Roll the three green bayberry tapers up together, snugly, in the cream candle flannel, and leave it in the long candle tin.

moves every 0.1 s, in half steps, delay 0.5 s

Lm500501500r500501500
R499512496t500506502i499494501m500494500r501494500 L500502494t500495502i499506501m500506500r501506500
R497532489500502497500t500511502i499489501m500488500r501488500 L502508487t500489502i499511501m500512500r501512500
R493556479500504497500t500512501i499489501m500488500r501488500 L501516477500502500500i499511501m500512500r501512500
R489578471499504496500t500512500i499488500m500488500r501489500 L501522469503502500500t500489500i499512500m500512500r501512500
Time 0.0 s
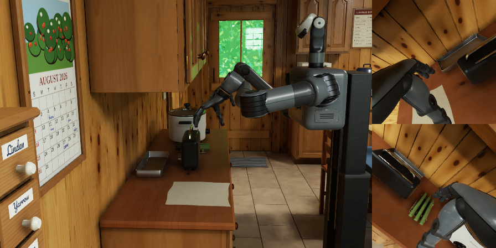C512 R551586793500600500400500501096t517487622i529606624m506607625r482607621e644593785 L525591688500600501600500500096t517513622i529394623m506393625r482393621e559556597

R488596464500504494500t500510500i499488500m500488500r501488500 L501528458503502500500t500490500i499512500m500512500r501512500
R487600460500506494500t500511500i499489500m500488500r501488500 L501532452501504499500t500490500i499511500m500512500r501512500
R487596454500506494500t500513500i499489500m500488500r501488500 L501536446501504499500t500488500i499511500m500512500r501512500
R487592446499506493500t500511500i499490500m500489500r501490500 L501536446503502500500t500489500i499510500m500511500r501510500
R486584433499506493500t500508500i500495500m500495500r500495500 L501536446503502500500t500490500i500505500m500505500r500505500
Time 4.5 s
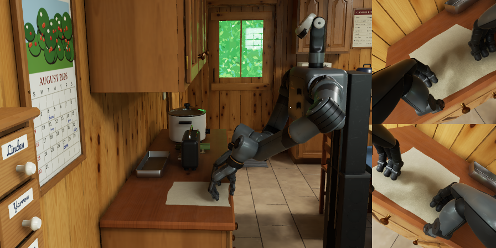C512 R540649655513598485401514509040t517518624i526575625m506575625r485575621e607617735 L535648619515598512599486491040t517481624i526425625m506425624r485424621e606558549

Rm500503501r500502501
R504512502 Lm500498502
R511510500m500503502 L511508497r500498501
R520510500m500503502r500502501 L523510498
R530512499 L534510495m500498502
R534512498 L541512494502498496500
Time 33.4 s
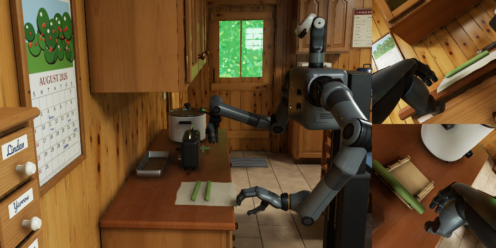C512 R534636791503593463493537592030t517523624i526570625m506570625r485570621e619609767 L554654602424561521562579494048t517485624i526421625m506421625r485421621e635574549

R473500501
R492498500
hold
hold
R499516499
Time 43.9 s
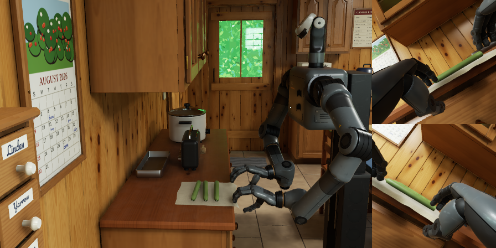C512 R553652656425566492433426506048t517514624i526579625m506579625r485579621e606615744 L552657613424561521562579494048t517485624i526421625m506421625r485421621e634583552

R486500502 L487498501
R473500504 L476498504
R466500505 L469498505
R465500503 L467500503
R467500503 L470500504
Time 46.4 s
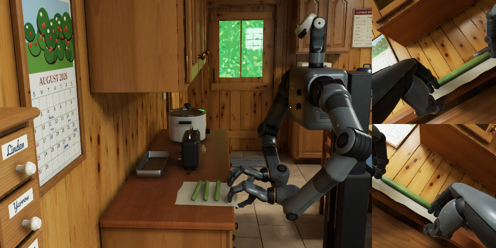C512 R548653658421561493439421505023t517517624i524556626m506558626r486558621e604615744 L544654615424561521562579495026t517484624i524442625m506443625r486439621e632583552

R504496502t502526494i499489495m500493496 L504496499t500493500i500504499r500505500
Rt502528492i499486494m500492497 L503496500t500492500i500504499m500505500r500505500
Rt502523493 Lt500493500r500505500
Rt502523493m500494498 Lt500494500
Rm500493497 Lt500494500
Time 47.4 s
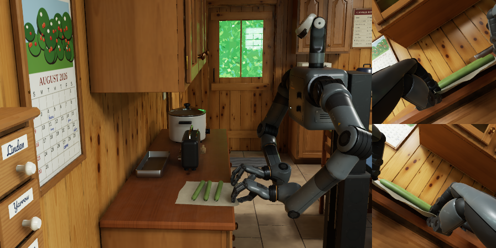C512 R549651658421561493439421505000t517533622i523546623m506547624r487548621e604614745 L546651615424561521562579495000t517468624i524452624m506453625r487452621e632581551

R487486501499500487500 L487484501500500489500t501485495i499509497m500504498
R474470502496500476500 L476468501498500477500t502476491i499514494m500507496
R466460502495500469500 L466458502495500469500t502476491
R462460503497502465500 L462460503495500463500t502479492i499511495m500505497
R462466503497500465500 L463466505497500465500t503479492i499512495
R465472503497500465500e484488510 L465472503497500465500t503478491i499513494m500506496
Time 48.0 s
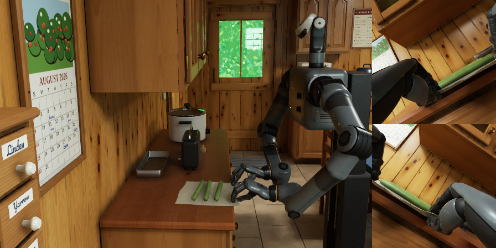C512 R549651658421561493438421505000t517534622i523546624m506546624r487548621e603614745 L546651615424561521562579495000t517464624i524450625m506452625r487452621e632581551

R465478503497500465500 L463478502497500465500t502483493i499511495m500505497
R462482503497500465500 L462484503498500463500t502487495i499509496m500504497
R460488505497500465500 L463490505497500462500t502484494i499510495m500505497
R462492503497500465500 L463494502495500463500t502482493i499512495m500506497
R465498503498500463500 L465498501495500463500t503480492i499514494m500507497
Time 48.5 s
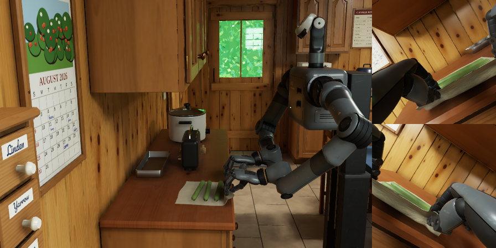C512 R541643658442581491419442508000t517534622i523547624m506546624r487548621e601612750 L538643616444581519581558493000t516461624i524451624m506453625r487452621e630570547

R465500503498500463500 L465502501495498463500t503477490i499515493m500508496
R463504505497500465500e471486484 L465506501495498463500t504475489i499517493
R462510503497500465500e468484481 L465510503497500462500
R460514505498500463500 L463516502495500460500
R462518506497500465500 L465520503495500463500
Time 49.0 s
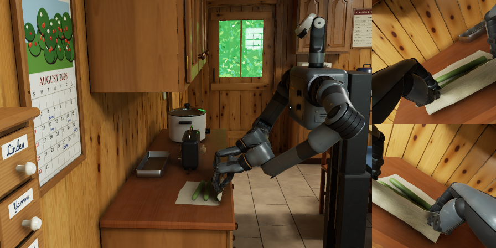C512 R532639659472595488404473509000t517535622i523547624m506546624r487548621e597610749 L529639617474595517596528491000t516460623i524450625m506452625r487452621e619562546

R466518505498502469500 L467518503497500467500
R473516504498502474500 L474514502496500473500m500508495e447494528
R486508502499500484500 L487508501498500483500e464494520
hold
Lt503479491i499515493m500507496
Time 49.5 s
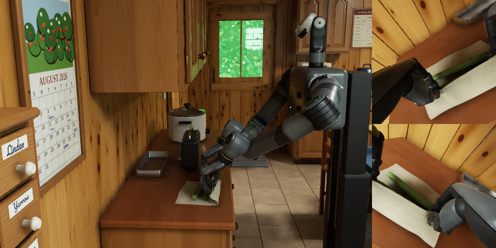C512 R524642660506599486401507509000t517535622i524548624m506546624r487548621e589606744 L520642617508599514599494491000t517459623i524450625m506452625r487452621e601556551

L501498499t502487495i499511495m500505497
Lt502490497i499509497m500504498
hold
hold
R500500500
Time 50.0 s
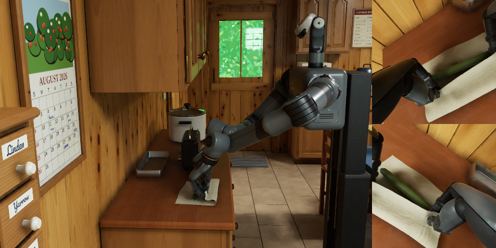C512 R518645661525595484404527509000t517535622i524548624m506546624r487548621e585604739 L515645618527595512596473491000t516459623i524450625m506452625r487452621e590555557

hold
hold
R500498500t502514494i499492496m500500498r500504501 L500498500t501496498i500504499m500499499r500495501
R499496501t501499500i501511502m500513501r499515501 L497496500t500509500i501490501m500487500r499485501
R497496500t500486501i502523501m500524501r498524501 L497494500t500520501i502479501m500478500r498476501
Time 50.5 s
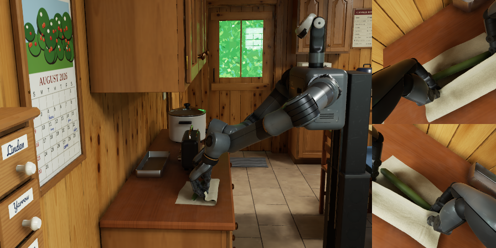C512 R519645660525596484404526509000t517535622i524548624m506546624r487548621e585604740 L515645618527596512596474491000t517459623i524449625m506452625r487452621e590555557

R497496500t500481502i502523501r498518500 L497494500t500522501i502478500m500475501r498481500
R497494500i502518499m500515500r499509499 L499496501t500516500i502482499m500484499r499491499
R499494501t500492501i501509499m500512500r499507499 L499496501i501492499m500493499r499493499
R499496501t500498500 L499496501t500502500
R499496499m500503500 L499494501
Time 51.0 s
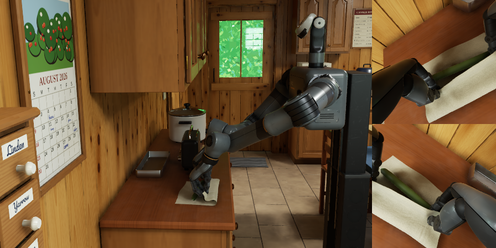C512 R519645660524596484404526509000t517536621i524550625m506549623r487553622e585604739 L515645618527596512596474491000t516461623i524447625m506448625r487447622e590555557

R506494494500500506500 L508496503500500506500r500499500
R519494488501500513500 L520496509501500513500
R529494484502500517500 L529496511502500517500
R532494481501500518500 L531494512502500520500
R530494482501500518500 L529494513502500520500
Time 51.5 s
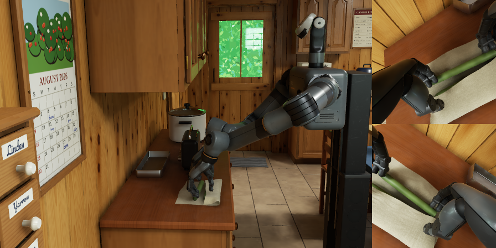C512 R518643661524596484404526509041t517518624i526575624m506575624r485574621e584604739 L514643618527596512596474491040t516482623i526425625m506425625r485426621e590555557

R526496484501500518500 L529496513502500517500
R523496484502500517500 L527498513502500517500
R524498485501500516500 L525498512501500516500
R519496488e503502503 L520496509501500510500
R507498496500500503500 L508498503501500504500
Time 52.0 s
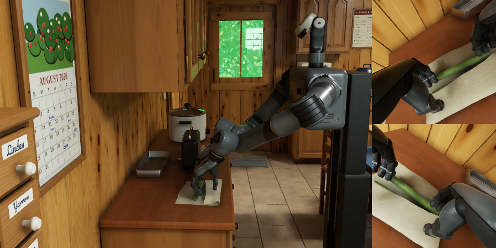C512 R522642657513598485402515509040t517518623i526575624m506575624r485575621e587606740 L519642620516598512598485491041t516482624i526425625m506425625r485425621e596555553

hold
hold
hold
hold
R511510497501502504500 L511516497500504506500
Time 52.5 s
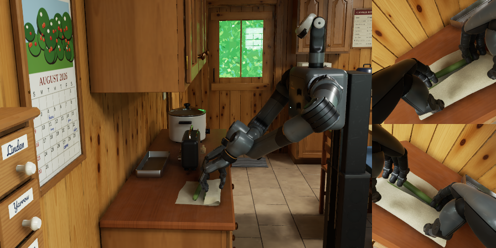C512 R528641654499599486400501509040t517518623i526575624m506575624r485575621e590608741 L525641623502599513600499491041t516482624i526425625m506425625r485425621e603558550

R520522495501504507500 L518532496501508510500
R523528495501506507500 L516538496501506507500
R518528496500506506500 L509534497501504504500
R511528497 L503532500
R504526502 L501530501t500496500i500504500m500503500r500503500e497518506
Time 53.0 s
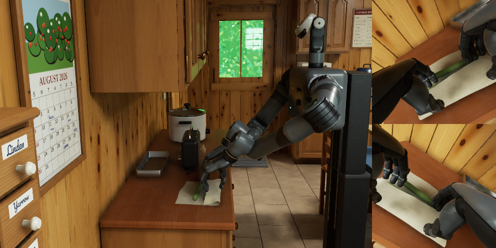C512 R528641653499599486400500509040t517518623i526575624m506575624r485575621e590607741 L525641623501599514600500491041t516482624i526425625m506425625r485425621e603558550

R501526501 L500526500t500494500i499506500m500504501r500505500e493508504
R499528501t500503500i500498500m500498500r500497500 L497524500t500494500m500503501r500505500
R493516498500500500500t500505500i500496500m500495500r500495500 L489510500t501494500i499506500m500505500r500505500
R490512501r500495500 L489512500i499506500m500506500r500505500
R489512503i500496500m500496500r501494500 L487512498t501492500i499506500r500505500
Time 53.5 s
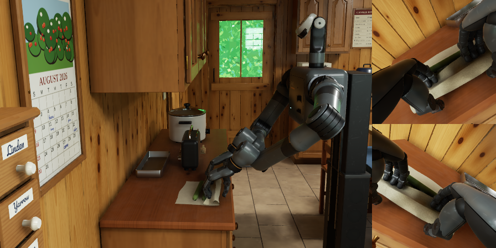C512 R532647652493599487401495513040t517518623i526575624m506575624r485575621e593610740 L528649622496599515599506486040t516482624i526425625m506426624r485425621e606564550

R487512501i500496500m500496500r501494500 L487510498t501491499i499507500m500505500r500505500
R486512502t500505500i500496500m500496500r501494500 Lt501490499i499507500m500506500r500505500
R486512502i500496500m500496501r501494500 Lt501490499i499507499m500506500r500505500
Rt500506500i500496500m500497501r501494500 Li499508499m500505500r500505500
Rt500507500i500496500m500496501r501494500 Lt500492499i499508499m500506500r500505500
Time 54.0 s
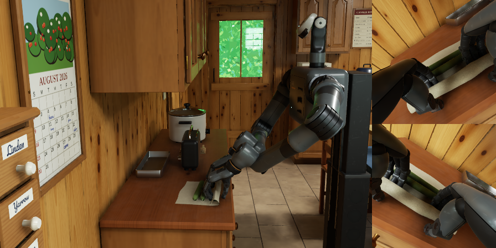C512 R532650652493599487401494513037t516519624i526572624m506571624r485572621e594610740 L528651623497599514599505486032t516481624i525433625m506432625r486432621e605564551

Rt500508499i500496500m500496500r501493499 Lt500496499i500503499r501506500
Rt500508499i500496500m500495500r501493499 Lt500494499i500504499m500502499r501506500
Rt500508499i500496500m500495500r501493499 Lt501485497i499508497m500503498r501508499
Ri500495500r500499499 Lt502478495i499511496m500505497
Rt501503500i500495500m500498500 Lt502473493i499514495m500506497r501506497
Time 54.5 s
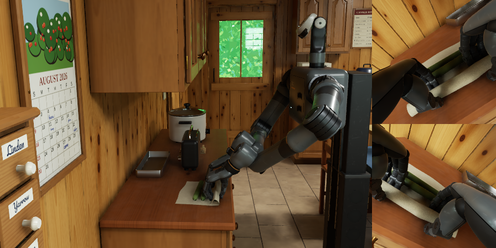C512 R531650652493599487401495513030t516519624i525567625m506565624r486564622e593610740 L526651623497599515599505486021t516477624i525440626m506439625r486439621e604565551

R501504501i499494500m500501500 L503502497r501507497
R504494502i499493500 L506494497
R504484502500500497500t500506499i500496499m500499500 L503482497500498497500r500505498
R499474501499500493500t501513498i499493497m500496499e489492500 L496472498499498493500
R487470504498500486500t501520496i499490496m500494498r500499500e479486495 L484468501498498486500m500505498
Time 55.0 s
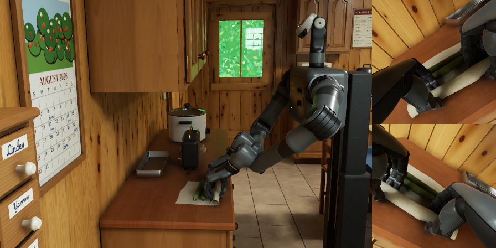C512 R530650653493599487401494513023t516521624i525562625m506560625r486559622e593610740 L526651623496599514599506486020t516478625i524442625m506441625r487443623e604565551

R472470505498500477500t502524494i499486495m500493497r500498499 L473470504496500479500
R459478506498500472500 L460478505495500472500
R452486507497500467500 L452486505495500466500
R447492509495500466500 L448492506494500464500
R447498509495500466500 L449498504494500464500
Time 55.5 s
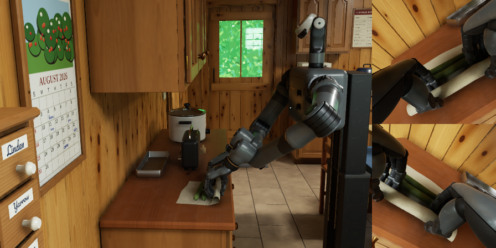C512 R530646653497599486401498513021t517523624i525560626m506560625r486560621e593610740 L526647622500599514599501487019t516478625i524443625m506442624r487443622e604561550

R449504510497500467500e454460478 L450502506495500466500
R452508510496502470500e448450483 L453506506495500469500
R456510509496502473500e452450485 L457510505495498472500
R460512508496500473500e458454479 L463512505495498474500
R466516508498500477500e467460474 L469514505496500479500
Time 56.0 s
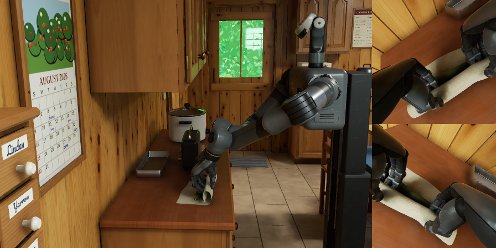C512 R520642654525595483404527512020t517523624i525560626m506560625r486560621e585605735 L516643624528595510596473487019t516478625i524443625m506442624r487443622e589554557

R470516506499500482500 L470516504498500483500
R474518505499500487500 L476518504497500489500
R482520504r500498500 L480518502497500494500
R490512504
Lt502480495i499511496m500504498r500504498
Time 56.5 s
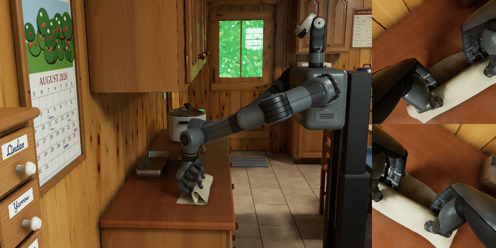C512 R510644655547586480414550511020t517523624i525559625m506560625r486560621e573593729 L506645625551586507586450489018t516477624i524442625m506442624r487443622e573556572

hold
R501500501r500497499 L501500499t502482496i499510497m500504499
Lt502480495i499511496
Lt502478494i499512495m500505498
Lt502476494i499513495
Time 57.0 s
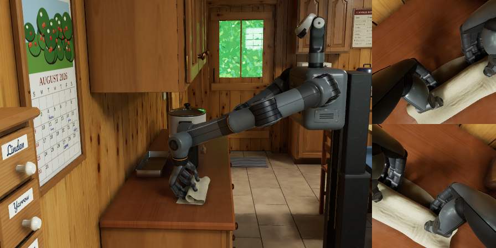C512 R504648656556580479420559510020t517523624i525559625m506560625r486560621e569588722 L501649626560580506580441489018t516477624i524442626m506442624r487443622e566561583

Lt502474493i499514495m500506497
hold
hold
R500500500501500504500i499488496m500494498r500498499 L499500499501500507500t502476493i499513495r500504498
R499500501501500510500t501516497i500495498m500499499r500502500 L497500500503500511500t502483496i500506497m500501498r500499499
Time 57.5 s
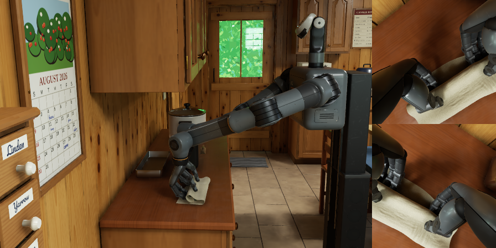C512 R504648656556580479419558510019t517523624i525559625m506560625r486560621e569588722 L501649626560580506580441489019t516476624i524442626m506441625r486442622e567561582

R499500501502500517500t500507499i500504499m500505500r499507500 L497500500502500517500t501493499i501495499m500494500r499493499
R500498500501500521500t500502499i501509499m500508500r499508500 L497498500504498521500t501499499i501490499m500491500r499491499e516486471
R500498500501500521500t500499500i501510500m500508500 L500498500504498521500m500492500r499491499
R500500500502500520500t500497500i501507500r500503500 L499498501502500520500i501494499
R499498499502500514500t500499500i500502500 L500500503502500514500t500501500i500498500m500499500r500498500
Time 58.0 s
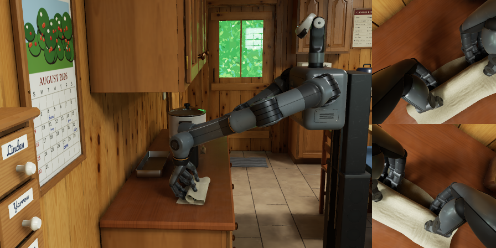C512 R504648656555581479419557511019t517524624i525559625m506559625r486559621e569588722 L500649626558581506581443489018t516476624i524441626m506441625r486442622e567561581

R500498500501500510500 L500498500501500510500i500501500
L500498500
L500498500501500501500
Lr500501500
hold
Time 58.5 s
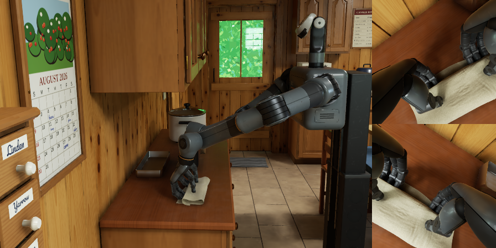C512 R503648656538591481409540512027t517525624i525569625m506568625r486568621e572592728 L499649626542591508591459488027t517474623i526431624m506431625r485431620e571558575

R499498499t500497500i500502500m500502500r500503500 L499498501t500503500i500497500m500497500r500497500
R497484500t500494500i500505500m500504500r500505500 L499486501t500505500i500495500m500495500r500495500
R496470501m500504500 L499470501
R501466501500500503500t500497500r500503500 L501464499500500503500
R511468500501500507500 L510468496500502506500
R528476498504498516500 L527476494501502516500
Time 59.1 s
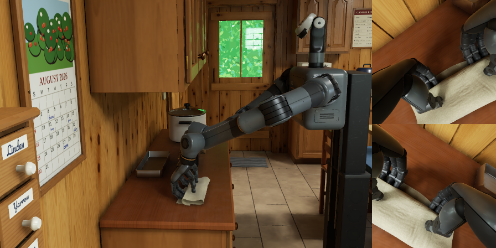C512 R503648656535592481408538512027t517525624i525568625m506569625r486568621e572593729 L499648626539592509592462488027t517475623i525432625m506432625r486432621e572558573

R547482497505496523500 L544482488502502523500
R562488496506496527500e527524543 L560488487504504527500
R569488495506496530500e529524542 L567488486505504531500
R569490495505494531500e530524538 L568490487503504533500
R569490495504494530500e530522532 L568490487503504533500
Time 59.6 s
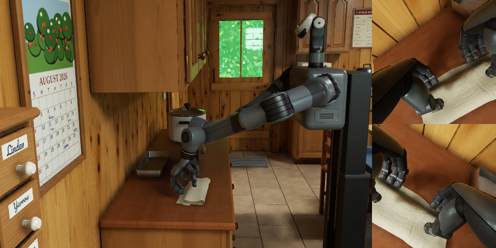C512 R503641657533593481407535512036t517520623i526573625m506573625r485573621e572592731 L499642626537593509593464487036t517480623i526427625m506427625r485427621e574555570

R565490496505496528500e528518526 L564492489505504531500
R560492496504496527500e522514520 L558492489505504528500
R547496497504496521500 L546494490504504521500
R531498498502498514500 L530498494502504514500
R514500500 L514500498501502507500
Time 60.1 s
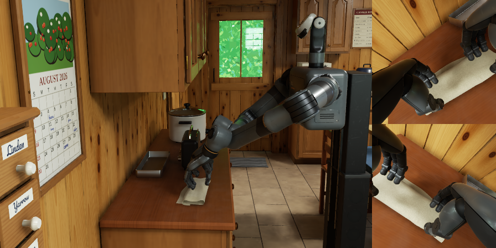C512 R517638656508599487401509510036t517520623i526573625m506573625r485573621e579598741 L513638623512599510598490484036t517480623i526427625m506427625r485427621e591552555

R503500500501500501500
hold
hold
Li500499500
Lt515495501i501489501m500496501r500499501
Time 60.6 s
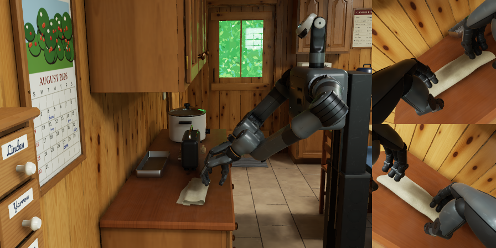C512 R531635655486599490401487507036t517520623i526573625m506573625r485573621e584602746 L526636620489599513597513480036t517480623i526427625m506427625r485427621e608553548

Lt540474493i503468496m500474503r499487502
Lt551453478i505448486m500450497r497463498
Lt537438461i506445474m500436483r495445487
Lt503438456i504462476m500448476r495445476
Lt485458470m500474484
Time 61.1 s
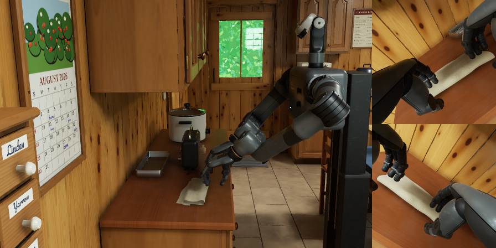C512 R531635655485598491401486507036t517520623i526573625m506573625r485573621e585602746 L526636620489598513597514480036t517480623i526427625m506427625r485427621e609553548

Lt485480486i501493493m500490491
Lt492494497m500494494r499495494
hold
Rt515505501i501511501m500505501r500501500
Rt540526493i503532497m500522503r499512501
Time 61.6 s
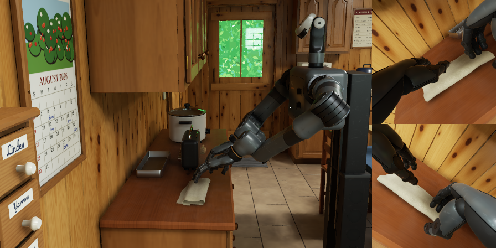C512 R531635655485598491401486507036t517520623i526573625m506573625r485573621e585602746 L526636620489599513597514480039t574417588i532364604m506360614r480372611e609553548

Rt551547478i506554484m500555495r497530500 Lt501500500
Rt537562461i506552477m500569480r494558486
Rt503562456i504535478m500554476r494556477
Rt485542470i502518485r497533482
Rt485520486i501508491m500508492r499512490 Lt498499500
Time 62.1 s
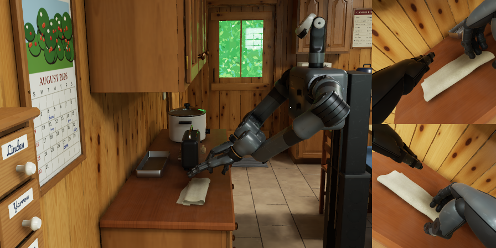C512 R531635655485598491401486507037t520521624i526575625m506574625r485573621e585602746 L526636620489599513597514480029t559397574i533357597m506347602r478356597e609553548

Rm500504496r499507493
R500504500t498502499i500502497 L501504501
R499522499501498507500i500502497 L500522503501502507500t500500499
R499544496502496514500m500501498 L497544506501502516500t501500500
R496570493504496524500e510508499 L496570510502504526500t499500500
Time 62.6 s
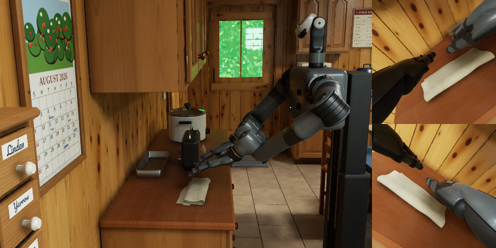C512 R531635655485598491401486507034t571591581i533637603m506647608r479634607e584602746 L526636620489599513597514480029t561398574i533357597m506347602r478356597e609553548

R495590491506494530500m500502498e510510490 L495588513503506533500e529612519
R495590491505494528500m500502498e512514483 L497588511504506530500
R496574493502494523500e510514482 L497574508502504523500
R496556498502498514500m500501498e507510485 L497558506501502513500
R493540501 L494542506500500506500
